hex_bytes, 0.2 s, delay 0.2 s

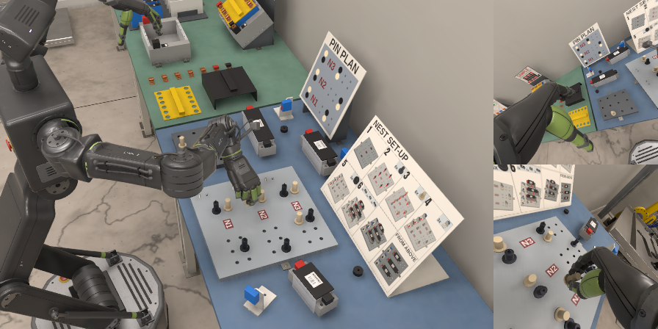R 2 1091 1016, 0 100 1, 59 1 -81, 9, tips 15 35 124, 24 58 125, 7 58 126, -10 42 58, -22 41 53. L -307 740 1318, 0 100 0, -85 0 -53, 96, tips 15 12 123, 21 -106 124, 4 -106 125, -13 -107 122, -28 -104 102. Base. Camera 1174, 0 69 73, 100 0 0

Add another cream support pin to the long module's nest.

7D6A5884C80A80B8D1FFF800800800800800800800800800800800800800800800800800800800800800000800800800800800800800800800800800800800800800800800800
